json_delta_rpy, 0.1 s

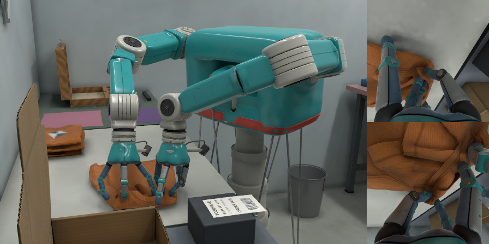R 580 56 35, 22 25 -94, 53 78 33, 3, tips 0 2 120, 75 0 122, 0 18 120, -40 0 123. L 485 121 32, 16 7 -98, -43 90 0, 1, tips 0 0 122, 83 0 119, 0 -14 125, -76 0 121. Base. Camera 1096 796 484, -67 -69 -28, -72 70 0

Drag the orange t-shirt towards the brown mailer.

{"right": {"position": {"x": -0.2, "y": -0.2, "z": -0.5}, "grip": 0.00}, "left": {"position": {"x": 0.0, "y": 0.3, "z": -0.6}}}
